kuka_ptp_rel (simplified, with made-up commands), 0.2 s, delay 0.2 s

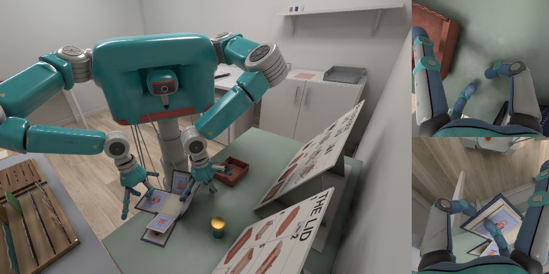R joints 69 47 -98 122 54 -60 45, 325 -143 6, 10 14 -99, 58 80 17, 22, tips 0 -17 111, 97 0 108, 0 18 111, -95 0 110. L joints 90 20 -111 95 88 -63 -79, 369 82 10, -2 18 -98, 99 17 1, 22, tips 0 18 111, 92 0 113, 0 -18 111, -103 0 102. Torso joints 460. Base. Camera 829 -44 508, -82 23 -52, 30 95 -5

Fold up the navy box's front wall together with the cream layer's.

R: PTP_REL {A1 0.23, A2 -0.33, A3 0.57, A4 -0.43, A5 0.37, A6 0.30, A7 -0.21}
R: GRIP(22.0)
L: PTP_REL {A1 0.07, A2 -0.08, A3 0.11, A4 -0.07, A5 0.10, A6 -0.11, A7 -0.02}
L: GRIP(22.3)
L: SET_ring({ring_x 2.9, ring_y 0.0, ring_z 1.5})
